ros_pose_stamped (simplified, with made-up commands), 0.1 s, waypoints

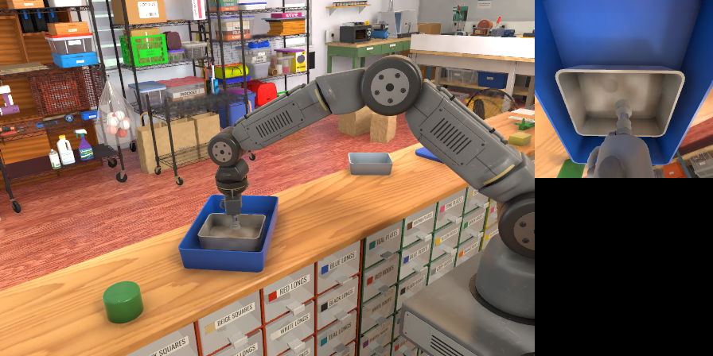R 543 320 32, 1 0 -100, -50 -86 -1, 40. Camera -187 726 510, 76 -52 -39, -58 -81 -4
pose: {position: {x: 0.5426, y: 0.3198, z: 0.0324}, orientation: {x: -0.966, y: 0.260, z: -0.003, w: 0.003}}
gripper: {position: 0.0400}

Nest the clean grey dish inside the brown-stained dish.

pose: {position: {x: 0.5472, y: 0.2919, z: 0.0724}, orientation: {x: -0.964, y: 0.260, z: -0.040, w: 0.041}}
